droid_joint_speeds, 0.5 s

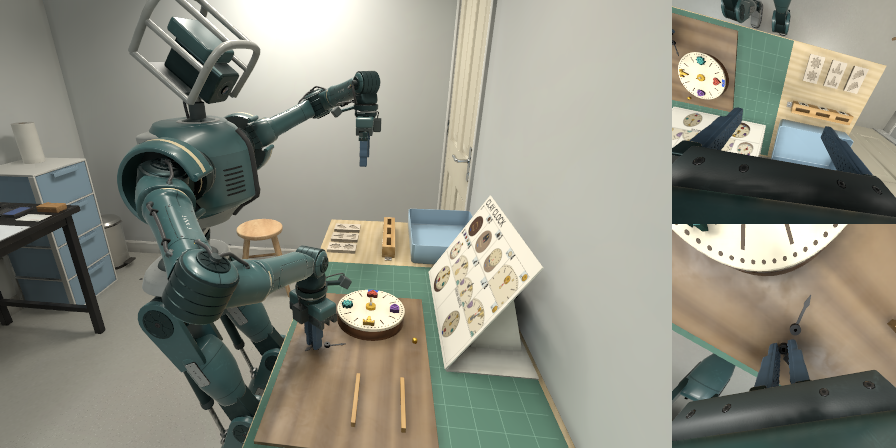R joints 72 54 -104 122 -115 72 23, 337 -202 825, 1 0 -100, 78 -63 1, 13. L joints 116 50 -91 104 -69 104 -124, 419 225 1158, 0 0 -100, 0 100 0, 110. Torso joints 421. Base. Camera 490 -903 1420, -13 91 -39, 99 14 -1

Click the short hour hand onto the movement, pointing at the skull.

[0.29, -0.19, 0.20, -0.06, 0.41, 0.27, -0.47, 1.00, 0.00, 0.00, 0.00, 0.00, 0.00, 0.00, 0.00, 0.00, 0.000, 0.000, 0.000, 0.000]
